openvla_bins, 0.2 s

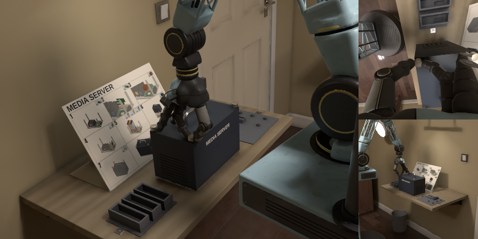R 35 41 1211, 8 89 46, -70 -28 66, 15, tips 0 -20 175, 30 105 172, 0 18 177, -30 105 172. Base. Camera 796, -8 -88 -46

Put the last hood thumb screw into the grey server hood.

128 128 128 128 129 129 25 128 119 131 128 128 128 128 141 135 128 128 128 128 128 128
